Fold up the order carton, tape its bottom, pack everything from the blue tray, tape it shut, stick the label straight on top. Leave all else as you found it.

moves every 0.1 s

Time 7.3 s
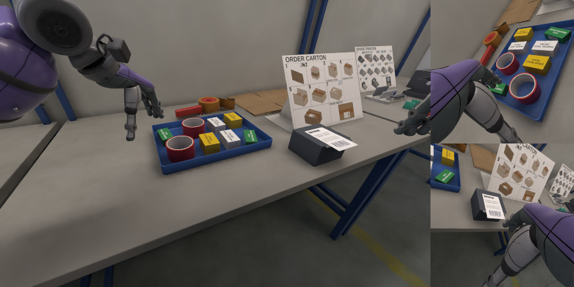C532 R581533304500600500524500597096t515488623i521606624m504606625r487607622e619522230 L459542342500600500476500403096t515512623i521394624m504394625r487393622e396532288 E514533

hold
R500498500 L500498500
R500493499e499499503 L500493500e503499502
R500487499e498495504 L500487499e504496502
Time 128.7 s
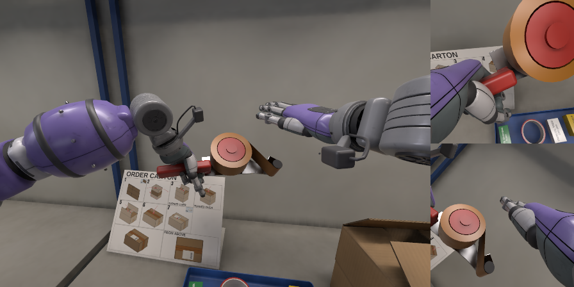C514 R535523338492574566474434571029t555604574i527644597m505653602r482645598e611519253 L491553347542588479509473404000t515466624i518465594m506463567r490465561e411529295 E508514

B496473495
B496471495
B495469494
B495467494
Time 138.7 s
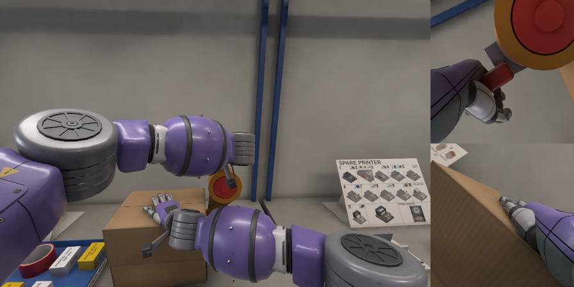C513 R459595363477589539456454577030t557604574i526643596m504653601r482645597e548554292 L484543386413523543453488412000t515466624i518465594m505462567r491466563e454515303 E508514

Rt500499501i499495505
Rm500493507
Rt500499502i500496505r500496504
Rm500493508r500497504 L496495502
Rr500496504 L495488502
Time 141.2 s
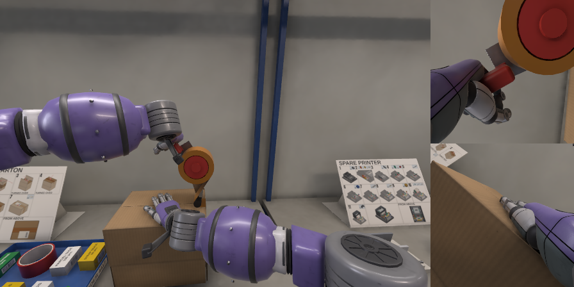C513 R459595363477589539456454577029t556604574i526643597m504653602r482645597e548555292 L454537382436562546454517413000t515466624i518465594m505462566r490466561e414514293 E508514

Rt501499501r501496504 L482510501500500494500e483506492
Rt500499501r501497503 L490507501e493501496
L497503502499500501500
Rr500496504
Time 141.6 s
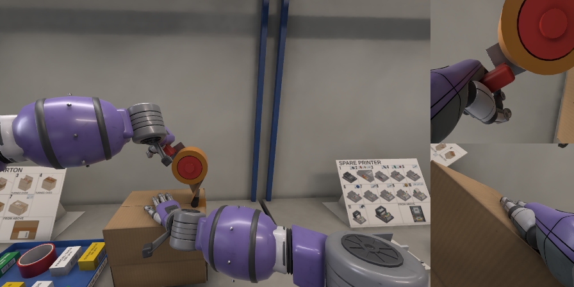C513 R459595363477589539456454577029t555604574i527643597m505653602r483645597e548555292 L449539381441566546456520413000t515466624i518465594m505462566r490466561e409515291 E508514

Ri500495504 L500502502
R502505501t500500501
R502491501497502497500
R506482497497499497500i499495505m500494506
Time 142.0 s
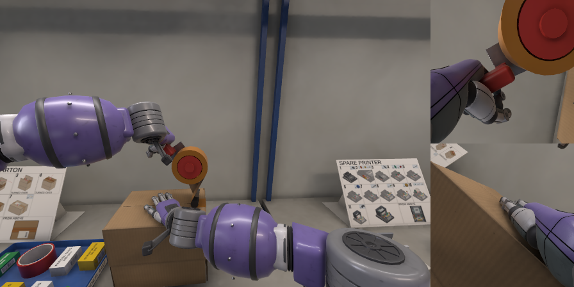C513 R459593363478590538456456578027t556604575i527640599m505651604r483643600e549553292 L450539381441566545456520413000t514466624i518465594m505462566r490466561e409515290 E508514

R513479489497494498500i499498503m500496504r500500501
R523484480498487499500t501500499i500502499m499504497r500503497e538480498
R530492472498481499500i500504497m499506495e549480493
R535498467498478499500t500500499i500504496m500504495e551477489
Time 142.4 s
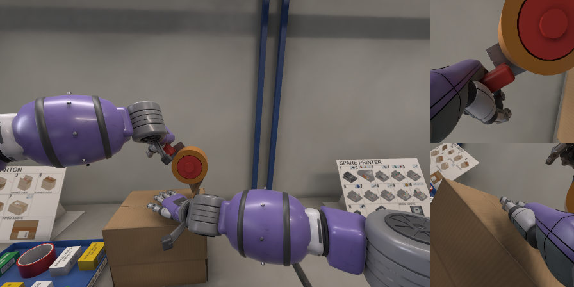C513 R468587354474591532441459570028t556604574i527641600m504652604r483644599e563545291 L450539381441567545456520413000t514466624i518465594m505462566r490466561e409515290 E508514

R536499466498477499500m500501498e547469486
R530505471498481499500e534471487
R519513482499487500500m500499500
R510522491499493500500m500503496
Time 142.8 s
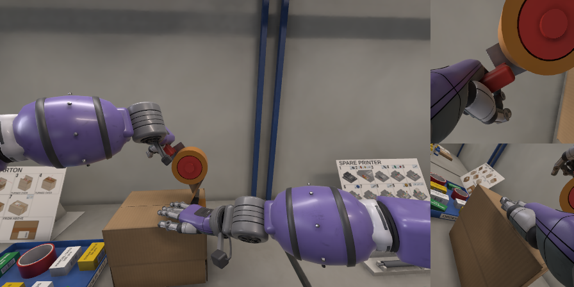C513 R480589342467592523424460552028t555604574i527643597m504649607r482644598e578536286 L450540381441566545456520413000t514466624i518465594m505462566r490466561e409515290 E508514

R504528497
R501524499
R500516499
Rm501496504
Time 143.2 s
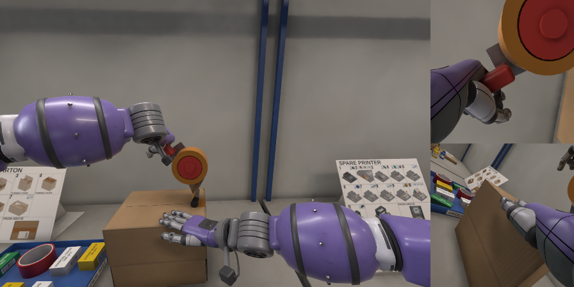C513 R480595342465591524424458549033t555604574i527646593m504656599r482647594e579543286 L450540381441566545456520413000t514466624i518465594m505462566r490466561e409515291 E508514

R500510499497500497500m501497503
Ri500496505m501495505r500496504
Rm501496503r500496505
Ri500495506m501494505 L493504500500499501500
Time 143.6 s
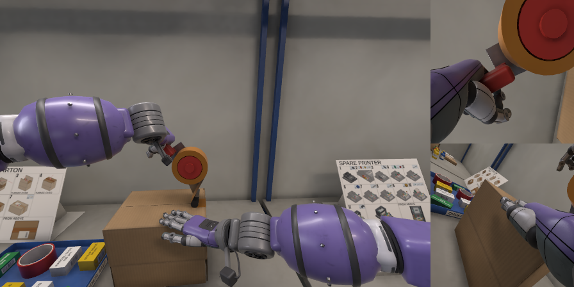C513 R481595342464590524424457549033t555604574i527646594m504656599r482647594e580543286 L449540381441567545456520413000t514466624i518465594m505462566r490466561e409515291 E508514

Ri501494507m501495504r500496505 L483507499501497500500
Rm501495504r500495506 L474510498502495499500
Ri500493508m501494505r500494507 L471511498502495499500
Ri500492509m501491508 L468512497501496498500
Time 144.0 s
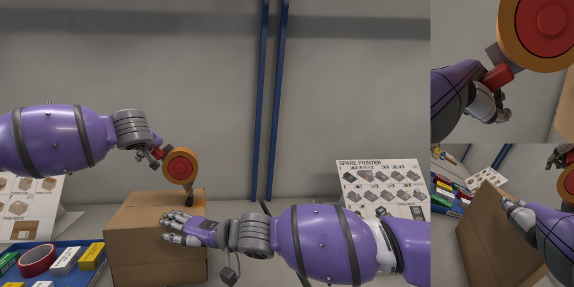C513 R480596342464590524424457549032t555604574i527646594m504655598r482647594e580543286 L439543380442569544462525411000t515466624i518465594m505462566r490466562e403519287 E508514

Rm501494507r500493508 L465513497501497498500
Ri500491509r500493508 L459514497501498497500e476512481
Ri500491510m501495507r500493508 L456514497500499496500e476510478
Rm501494507r500492508 L454513497500499496500
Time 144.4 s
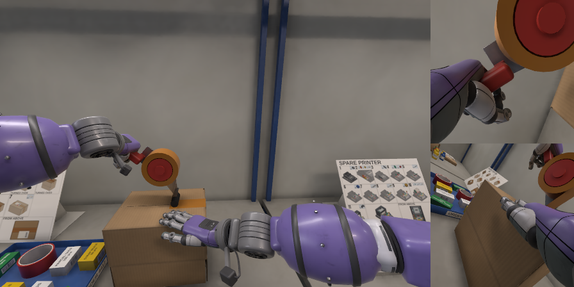C513 R480595342464590524424457549031t555604574i527645595m504655599r482646596e580543286 L423547378448574543468530410000t515466624i518465594m505462566r490466562e393524279 E508514

Rm501494507 L455512497500500497500
Ri500491510m501494507r500492508 L455512497500500498500
Rm501494507 L453511496500500498500
Rm501494507 L453510496501500498500
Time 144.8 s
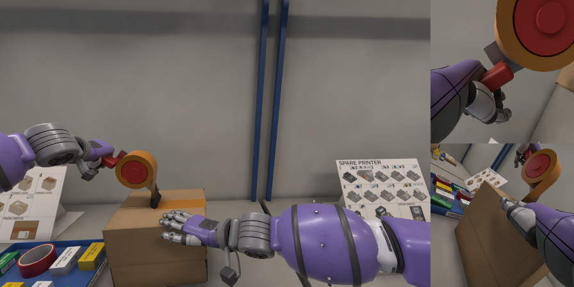C513 R480595342464590524424456549031t555604574i527644596m505654600r483645597e580543286 L404551376455578544470533411000t515466624i518465594m505462566r490466562e384530269 E508514

Rm501495506r500492508 L453511496500500498500
Ri500491509m501495506 L454511497500500499500
Rm501493507r500492508 L454510497501500499500
Rm501493508r500492509 L456510497501500498500
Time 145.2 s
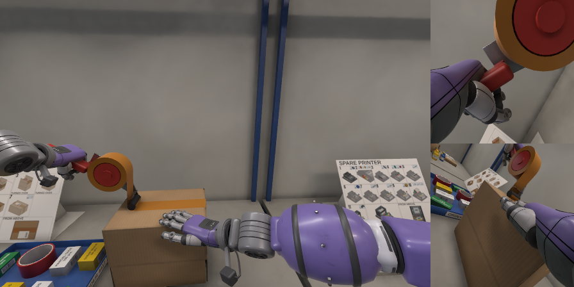C513 R480595342464590524424456549030t555604574i527644596m505654601r483645597e580543286 L386555374460580545473536411000t515466624i518465594m505462566r490466562e379534260 E508514

Ri500491509 L460510497500500497500
Rr499493508 L465511496500500496500
L472511496501501494500
Rr499493507 L479513496502503491500
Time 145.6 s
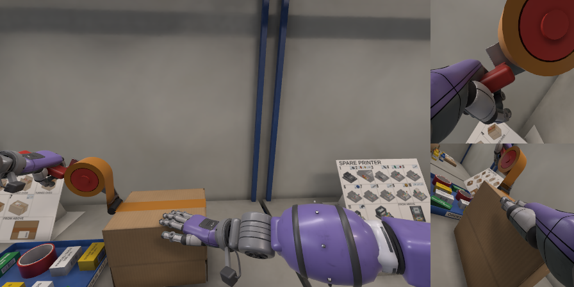C513 R480595342463590525425456549030t555604574i527643597m505653602r483645598e580543286 L373560371470584545476539411000t514466624i518465594m504462566r490466560e377537256 E508514

Rm500494507r499494506 L487515497502504487500
Ri499491508 L492513497503503485500m502496497r500495498
Rr499493507 L494515498502502485500r500495499
Rm500495506 L493518499502501486500m503496497r500495499
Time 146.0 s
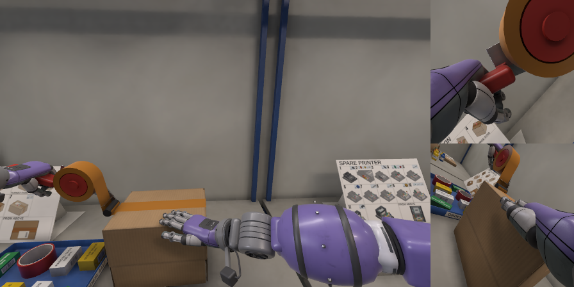C513 R480595342463590525425456549030t555604574i527643597m504654602r482645598e580544286 L370567370489586550481547414000t514466624i518465594m506462567r490464562e376539253 E508514

Ri499490510m500495505 L494520500502501487500m502496496r500496497
Rm500494506r499493506 L496516500501500490500m501497495r500497495
Lm500497494r500498493
Ri499491510 L501501501499500497500
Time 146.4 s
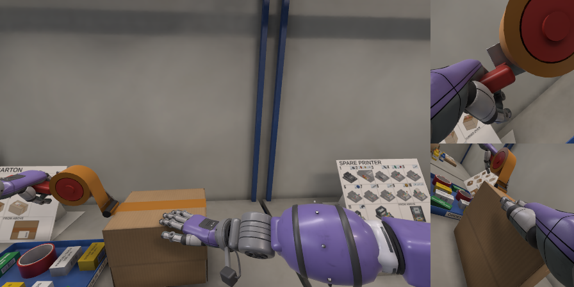C513 R480595342463590525425456549030t555604574i527643597m504654602r482644598e580544285 L369572370498586551485550415000t514466624i518465594m506462566r490464561e376540253 E508514

Rm501493506r500493507 L501499501
Ri500491509r500492508 Lm499496497r499497496
Ri500492508 Lm498496497r499497495
Rm501492508
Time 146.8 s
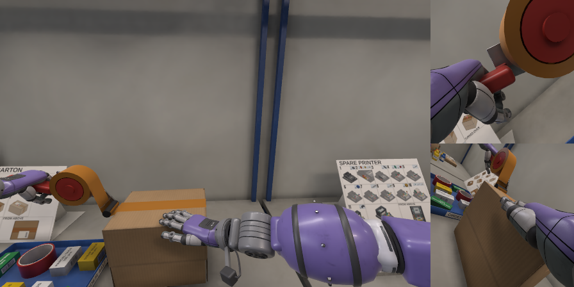C513 R480595342463590524424456548029t555604574i527643597m504653601r482644598e580543286 L369572370498586551485550415000t514466624i518465594m505461566r490464561e376540253 E508514

Ri500491509 Lm499496496r500497494
L501500500m500497495r501497493
Ri500491508 Lm501497494r502497493
Rr500493508 L501500500
Ri500492508
Ri500491509m501493508r500494507
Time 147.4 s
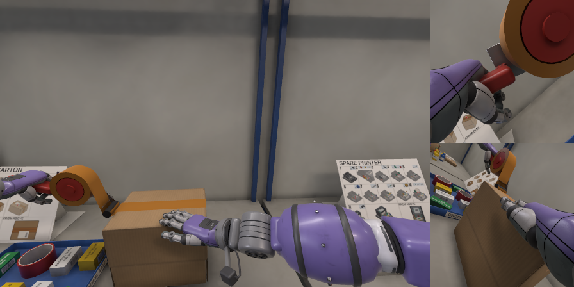C513 R480595342463590525424456549029t555604574i527643597m504653602r482644598e580543286 L369572370498586551485550415000t515466624i518465594m505462566r491464561e376540253 E508514

Ri500492509 L500500500
Rr500494506 L499501499497497500500
Rm500494508r499495506 L498503499495494501500
Ri499492508 L501504501497495500500
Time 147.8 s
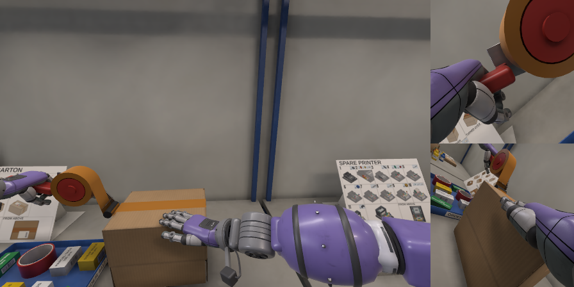C513 R480595342463590525425456549030t555604574i527644597m505654602r483645598e580544285 L368573369495588548488547412000t515466624i518465594m505462566r491464561e376540253 E508514

Rr499494506 L506505502499497498500
Ri499492508 L509503501499499497500
Ri499492508r500491508 L510501501499500497500
Rm500493507r500494505 L511496502m500497498r499497497
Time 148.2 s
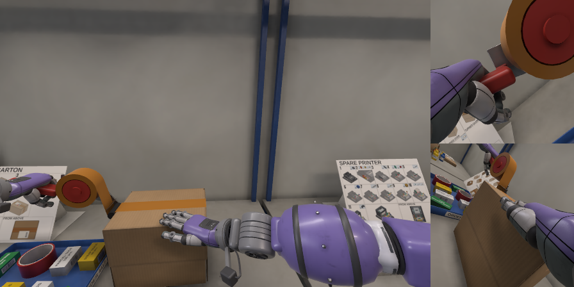C513 R481595342463590525425456549030t555604574i526643597m504654602r482644598e581544285 L371575370494588547491546412000t514466624i518465594m505462566r491464561e376540253 E508514

Ri500492508r500495505 L512493503m501496497r498496497
R501513499m501495505 L510493503
Rm501494506r500494506 Li497508490m503497495r500497495
Rr500495506 Li497507489m503497494r501497494
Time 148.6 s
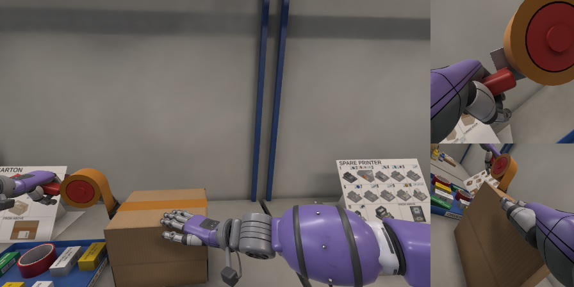C513 R481595342463590525425456549030t555604574i526644597m504654602r482644598e581544285 L373573370494588546491546412000t514466624i518465593m505462568r489464561e376540253 E508514

Rm501493507 Lm504498493r503497493
hold
hold
Rr501495505 L504495501
L504494501
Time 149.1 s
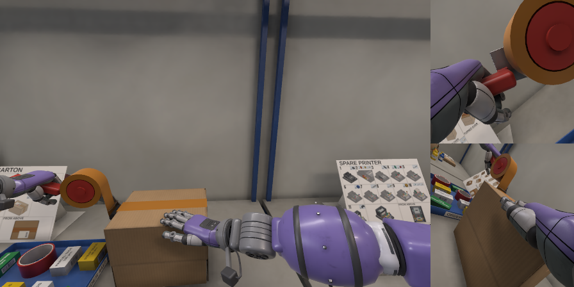C513 R481595342463590525425456549030t555604574i526644597m504654602r482645598e581544285 L373573370494588546490546412000t514466624i518465591m507463567r491465561e376540253 E508514

L503502502
L503513502
L503519501
L504519501499500499500
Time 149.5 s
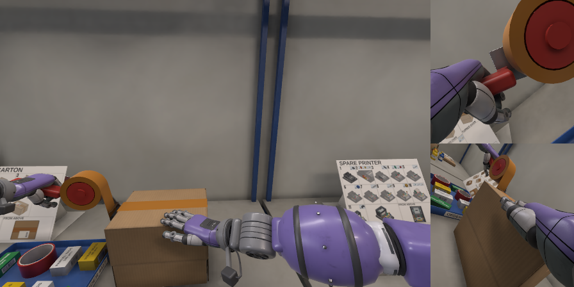C513 R481595342463590525425456549030t555604574i526643597m504654602r482645598e581544285 L373577370495588547491546412000t514465624i518465591m507463567r491465561e377540253 E508514

L503504502499500506500
Rm501493508 L501487502498500514500
L499472502498499519500
Ri500491509 L499463501498499520500
